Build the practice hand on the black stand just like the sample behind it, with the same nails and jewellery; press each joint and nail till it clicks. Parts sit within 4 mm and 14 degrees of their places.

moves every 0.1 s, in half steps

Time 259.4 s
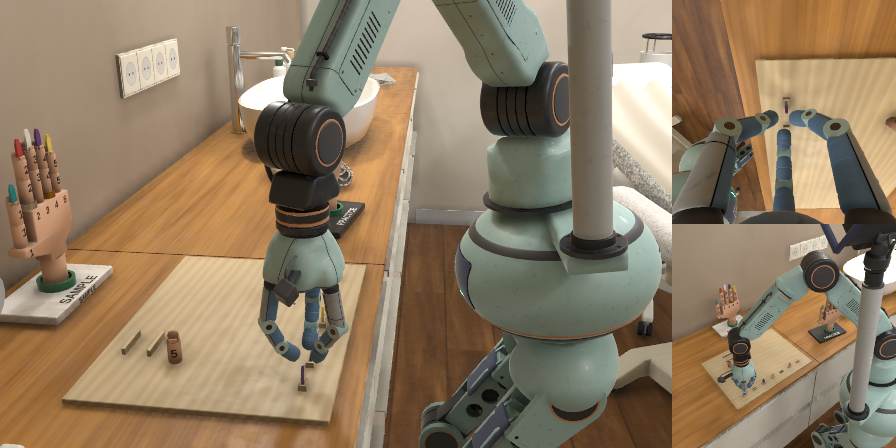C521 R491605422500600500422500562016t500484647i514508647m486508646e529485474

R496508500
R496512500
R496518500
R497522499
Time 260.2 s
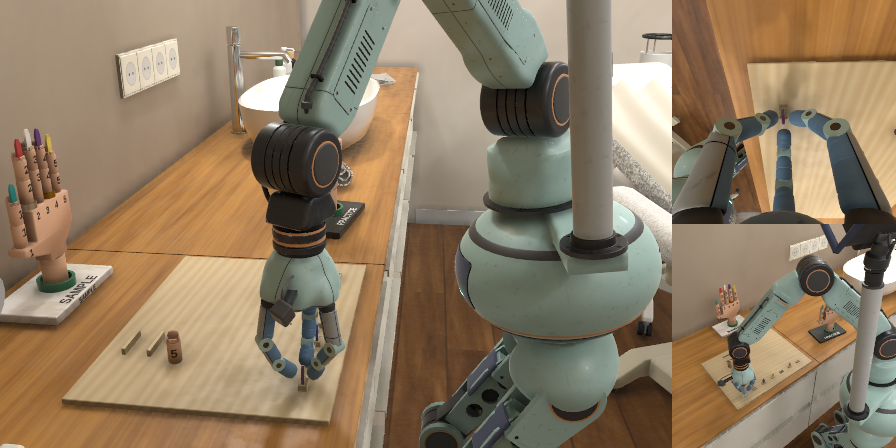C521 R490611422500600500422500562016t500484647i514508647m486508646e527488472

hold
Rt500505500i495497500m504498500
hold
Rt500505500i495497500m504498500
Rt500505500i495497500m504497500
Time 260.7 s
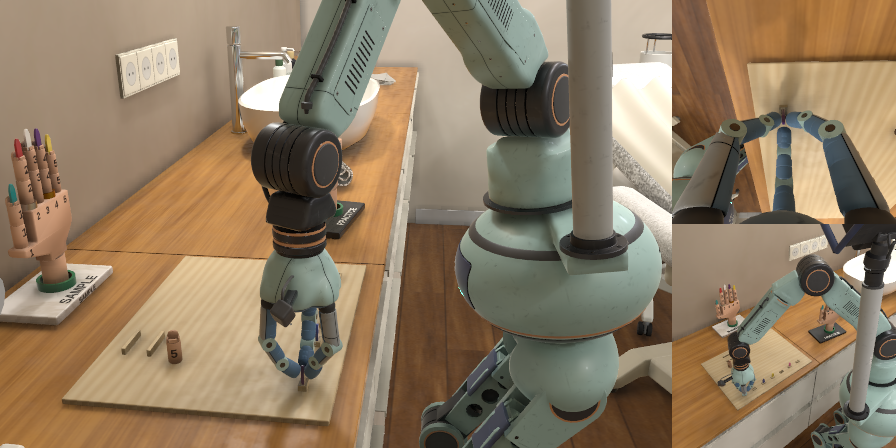C521 R490611422500600500422500562007t500488647i510505647m489506647e527488472

Rt500505500i495497500m504497500
Rt500500499i499499499m504497500
Rt500499499m505497500
Rt500505498i494496497m503499498
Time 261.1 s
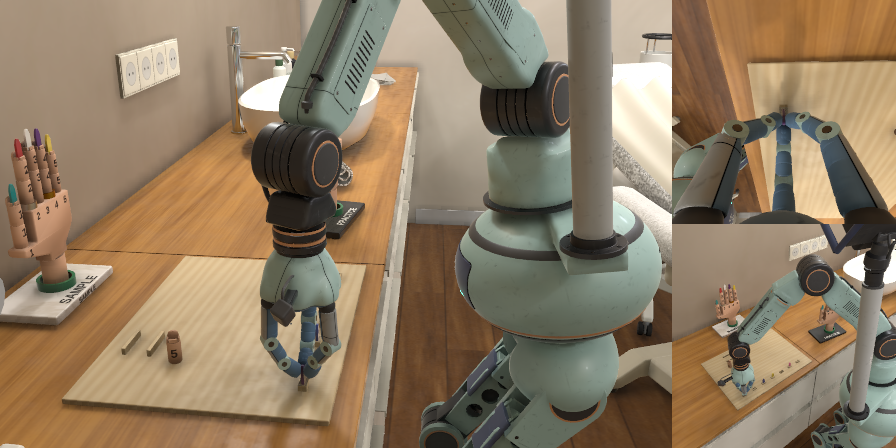C521 R490611422500600500422500562003t500489647i508505647m493503647e527488472

Rt500509497i490494495m505498496
Rt500508497i491495496m504498497
hold
Ri493494496
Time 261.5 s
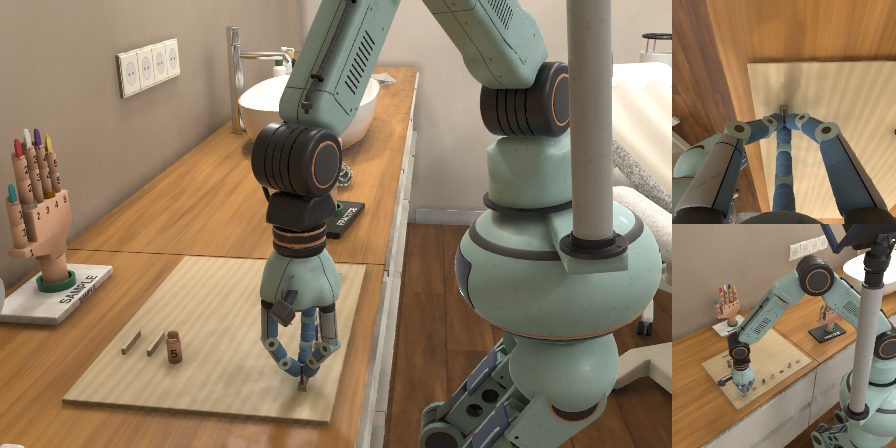C521 R490611422500600500422500562000t500492647i507505647m494504646e527488472

Ri493493496
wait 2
R500496500
R501490502
R505480507
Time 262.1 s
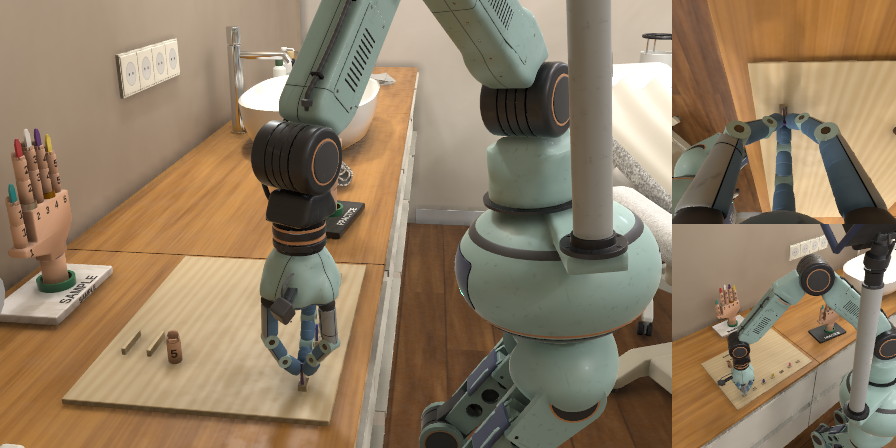C521 R490610422500600500422500562000t500492647i507505648m494503646e527487473

R510466513
R517452530500502500500
R522442547
R522440569500502500500
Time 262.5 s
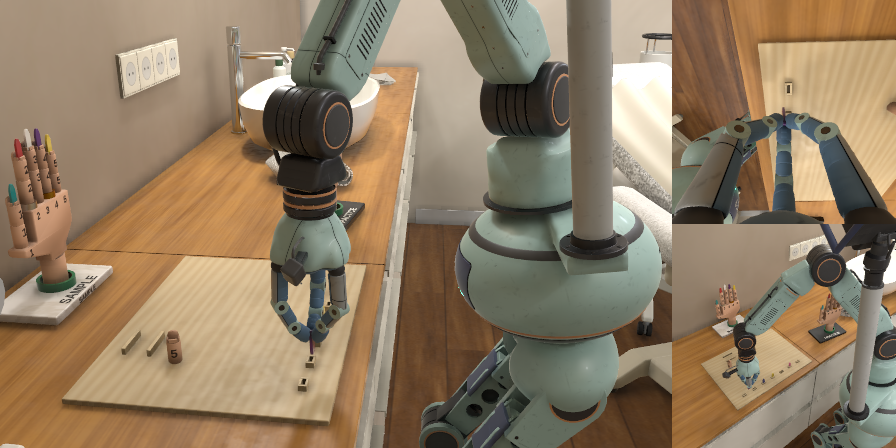C521 R493600428500600500422500563000t500491647i507505648m494503646e532479480

R523440586i492492495m505497497
R521442595502502499500t500507497i491491494m505497496
R518446601502504499500m506496496
R516448604501504497500
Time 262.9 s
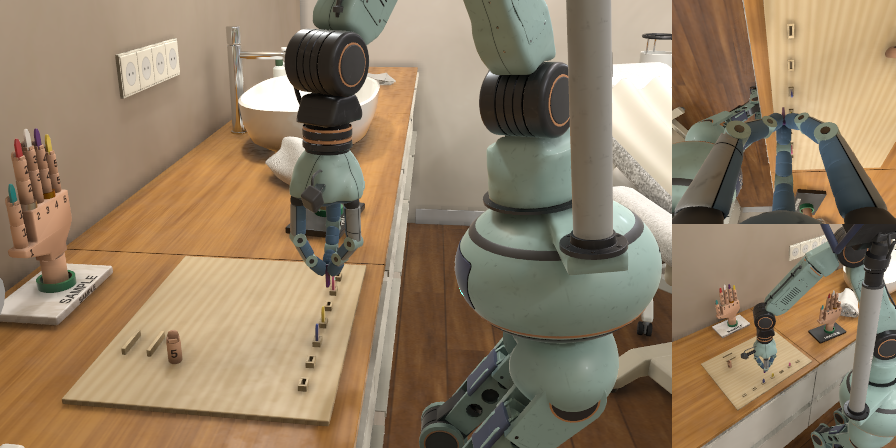C521 R498587448499600499424500565000t500491647i507505648m495503645e542467497

R514450605501504497500t500508496m505497497
R511454604502504499500
R511454604
R510454606502504499500
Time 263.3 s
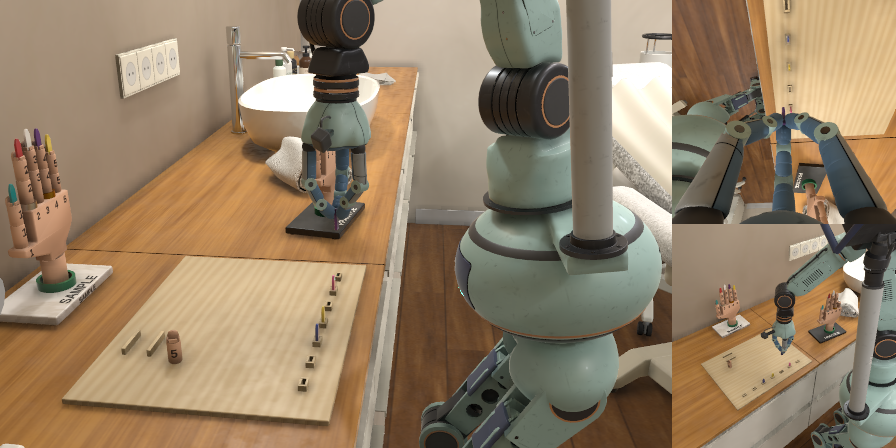C521 R501577471500600499425501566000t500491647i507505648m495503645e555460513

R509456609502504499500
R507456610504504498500
R506458606504504498500
R504460609503504501500i491491493m504498498
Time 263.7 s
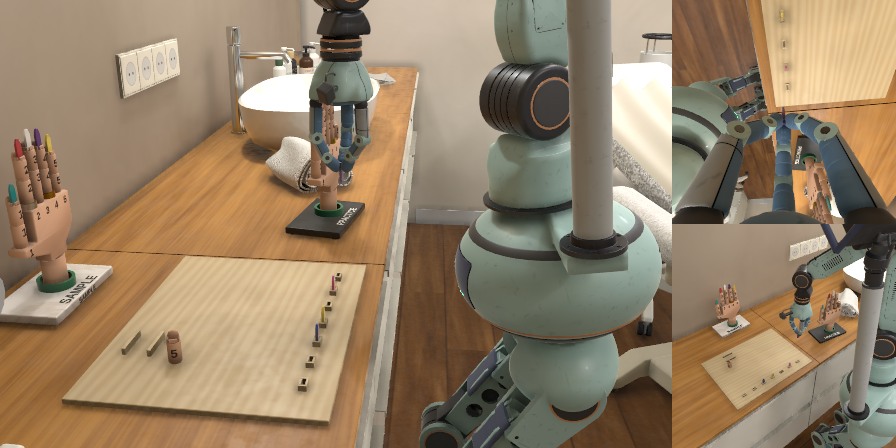C521 R503567494500600499427501569000t500491647i507505648m495503645e571458522

R503460611503506501500
R504460609
R503462610504504498500
R500464613504504498500
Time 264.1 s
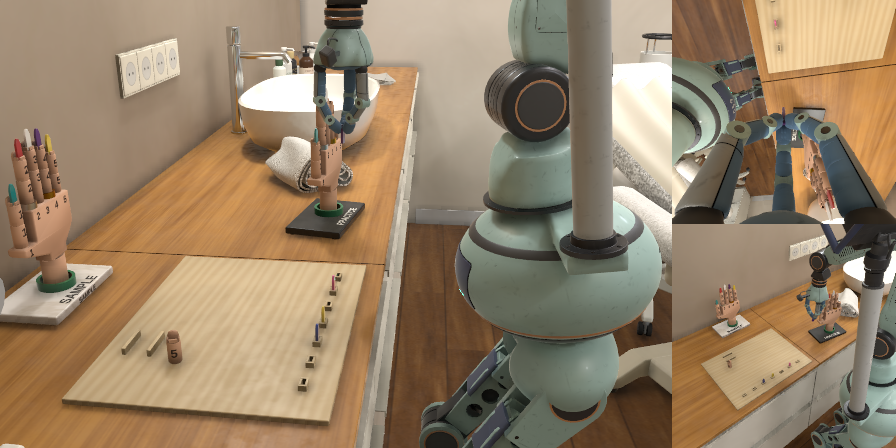C521 R504559519500600499430501571000t500491647i507504647m494503646e582457520

R499466611504504498500
R498466614
R497470612503504501500
R494474611
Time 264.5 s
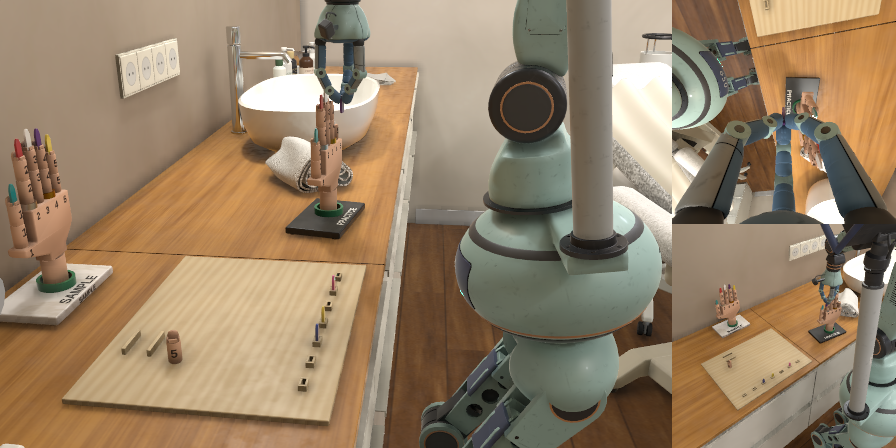C521 R504551543500600498432501573000t500491647i507504647m494503646e580457515

R491478608504502498500
R487486599504502498500
R486494586
R484500565t500509496i491490494m503498499
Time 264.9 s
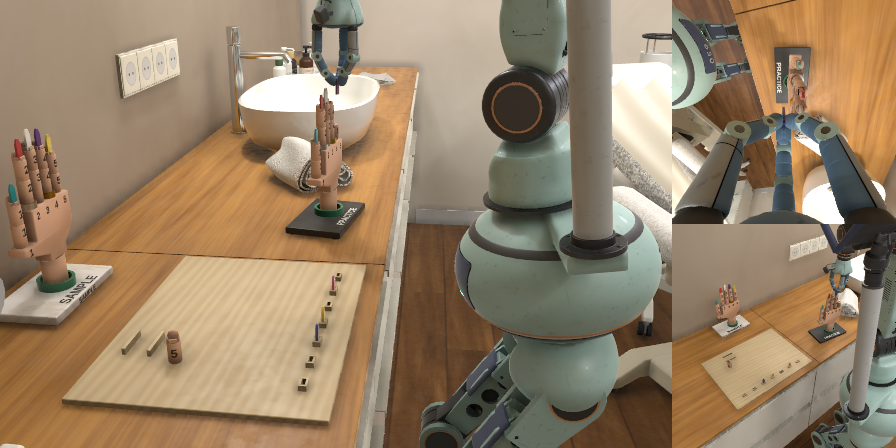C521 R502548564500600499433501574000t500491647i507504647m494503646e570458517

R484506546
R486508530502502499500t501508496i492491494m502499499
R491508515t501507496i493492495m501499499
R496504506
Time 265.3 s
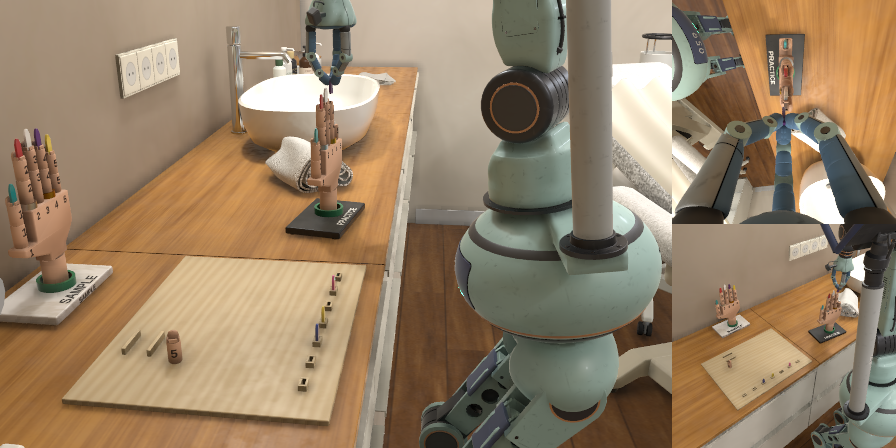C521 R500549571500600499434501575000t500491647i507505648m494503646e564458521

hold
R500500500
hold
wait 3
R500502500503498501500
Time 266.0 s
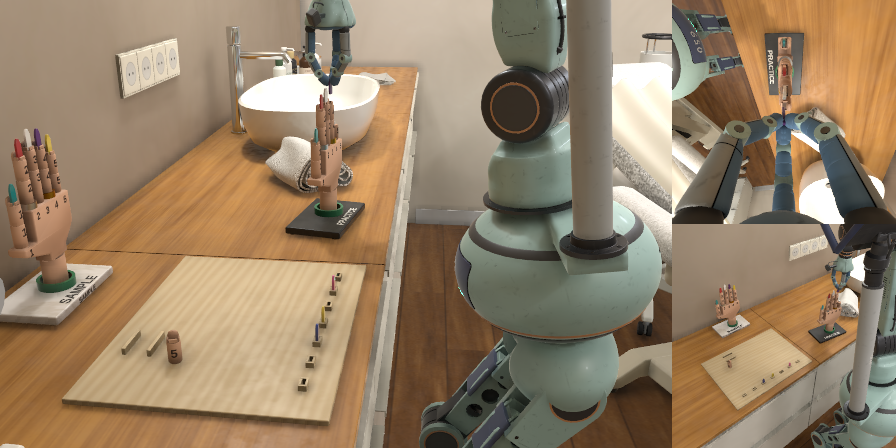C521 R499550571500600500434500575000t500491647i507505648m494503646e564458521

hold
R498504501504498498500
R498508501506496498500
R498510501504496500500
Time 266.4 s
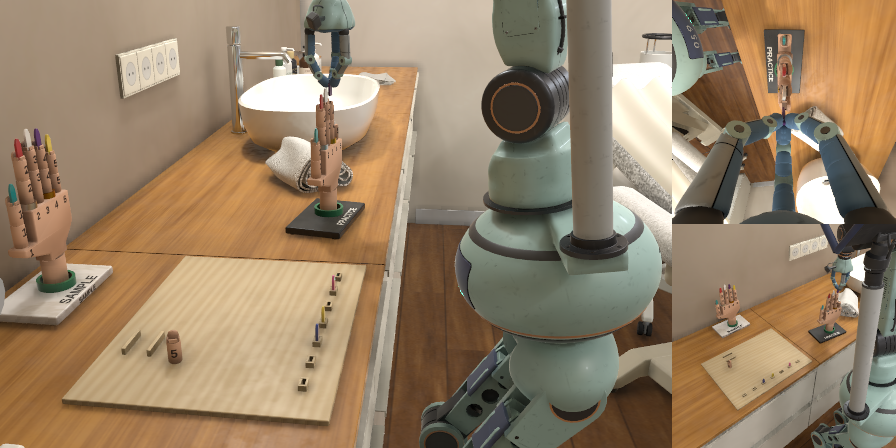C521 R499551571501600503432498573000t500491647i507505648m494503646e564458521

R500510500504498500500
R500512500
R499514498
R500512500
